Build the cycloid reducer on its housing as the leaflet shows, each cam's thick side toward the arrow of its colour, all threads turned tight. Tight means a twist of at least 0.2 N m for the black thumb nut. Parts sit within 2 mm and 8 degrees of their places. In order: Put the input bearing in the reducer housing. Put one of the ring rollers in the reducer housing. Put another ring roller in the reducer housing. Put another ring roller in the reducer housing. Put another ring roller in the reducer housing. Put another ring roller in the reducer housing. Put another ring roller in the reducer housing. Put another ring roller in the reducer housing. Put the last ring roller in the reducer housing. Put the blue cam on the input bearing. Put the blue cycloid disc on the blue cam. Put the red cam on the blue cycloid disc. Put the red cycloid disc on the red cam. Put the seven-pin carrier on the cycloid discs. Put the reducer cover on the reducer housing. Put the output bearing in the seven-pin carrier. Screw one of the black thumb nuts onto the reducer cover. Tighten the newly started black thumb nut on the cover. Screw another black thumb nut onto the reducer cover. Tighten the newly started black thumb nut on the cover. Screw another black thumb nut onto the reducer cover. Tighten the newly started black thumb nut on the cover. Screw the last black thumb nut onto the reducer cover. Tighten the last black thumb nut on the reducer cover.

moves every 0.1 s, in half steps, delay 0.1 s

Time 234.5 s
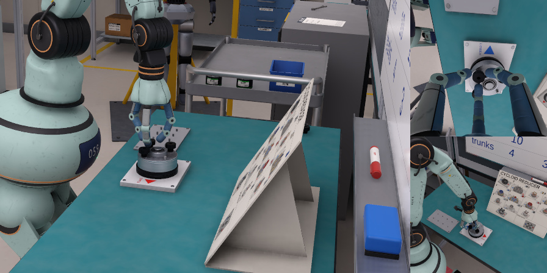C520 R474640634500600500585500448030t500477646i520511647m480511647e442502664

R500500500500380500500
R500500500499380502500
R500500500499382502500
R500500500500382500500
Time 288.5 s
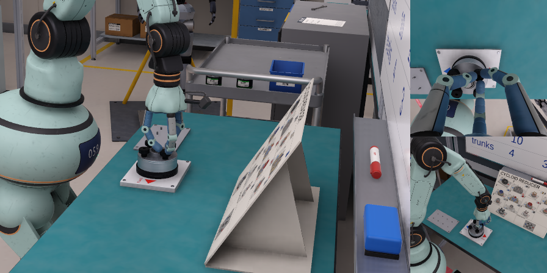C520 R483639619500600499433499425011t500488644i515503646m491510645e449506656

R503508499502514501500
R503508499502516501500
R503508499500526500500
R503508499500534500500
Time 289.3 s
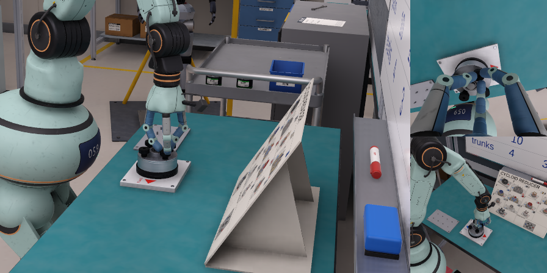C520 R483639620500600499418500443011t500488644i516502646m492510645e449506657

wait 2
Ri468486476m525481477
Rt500517490i472488481m521483482
Rt500505496i486496491m508491492
Rt500492501i502505499m493500500
Rt500488502i507508501m488503501
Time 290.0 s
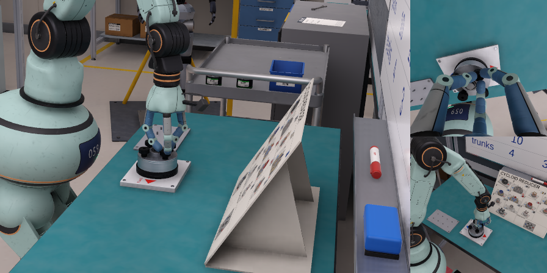C520 R483639619500600499419500442011t500488644i515502645m491510645e449506656

Rt500487503i509509502m487503502
Rt500493502i505507502m492502502
Rt500498501i501503501
hold
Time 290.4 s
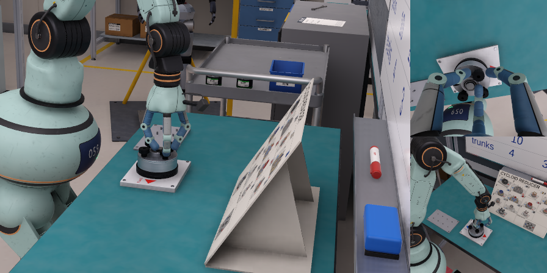C520 R484639619500600499419500442033t500475646i522512646m479512646e449506656

R500490500t500501500
R500472500502500501500t500499500i501501500m499501500
R499446502t500487500i511507500m489507500
R499422502t500486500i512507500m488507500
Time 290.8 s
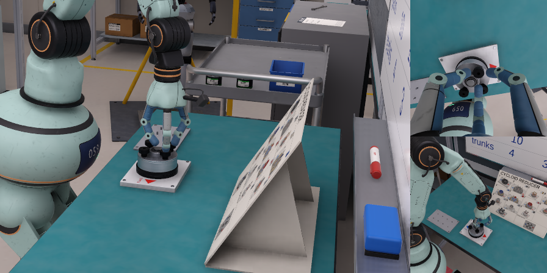C520 R483635619500600500419500442035t500474647i522513647m478513647e447505658

R490412508
R478412517
R468424525i502501500
R464440529
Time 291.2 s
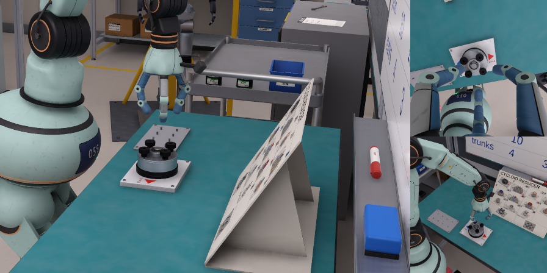C520 R480616622500600500419500442060t500461647i533519647m467519647e435499668

R467458527
R479474520
R489486510
R496496502
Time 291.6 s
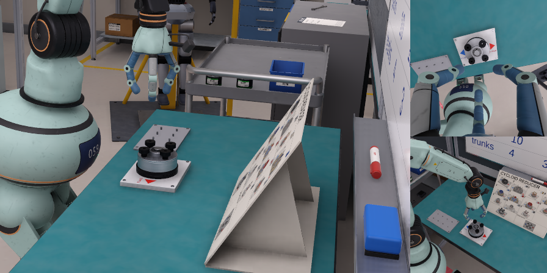C520 R474608627500600500419500442061t500461647i533519647m466519647e424497678

hold
hold
hold
hold
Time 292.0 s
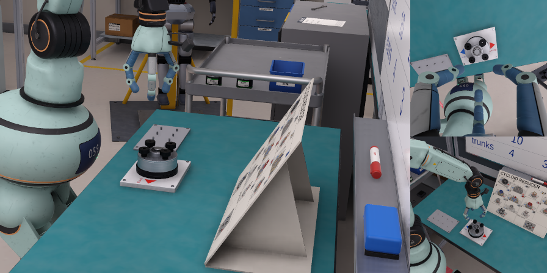C520 R474608627500600500419500442061t500461647i533519647m466519647e424497679

hold
hold
hold
hold
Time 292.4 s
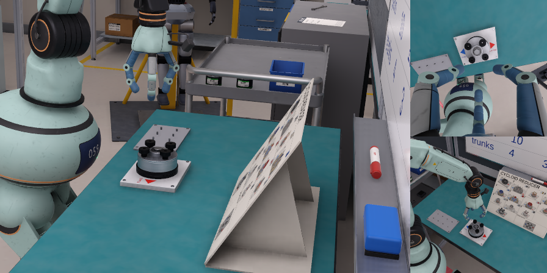C520 R474608627499600500419500442061t500461647i533519647m466519647e424497679

hold
hold
hold
hold
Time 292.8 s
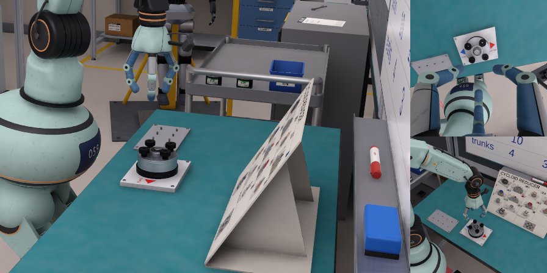C520 R474608627499600500419500442061t500461647i533519647m466519647e424497679

done
